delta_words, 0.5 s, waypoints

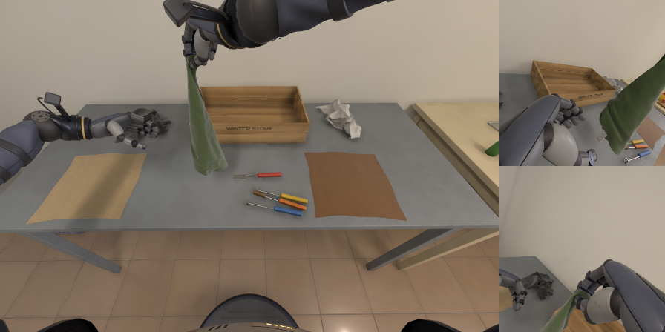R -120 180 438, -43 86 27, -42 -46 78, 0, tips 16 46 121, 21 58 125, 5 54 124, -12 52 122, -27 54 109. L -295 383 430, 84 50 -23, -26 0 -96, 49, tips 15 -15 124, 21 -79 125, 4 -79 125, -12 -80 121, -28 -82 109. Base. Head 0 50. Camera 615, 0 77 64, 100 0 0

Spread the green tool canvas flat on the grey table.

R up 4 tipaway 3 ccw 20 tipleft 1t503517491i499485494m500495498r500500500l500500500 L left 1 down 1 tipaway 0 open 1t500500500i500499500m500500500r500500500l500500500 B500500500
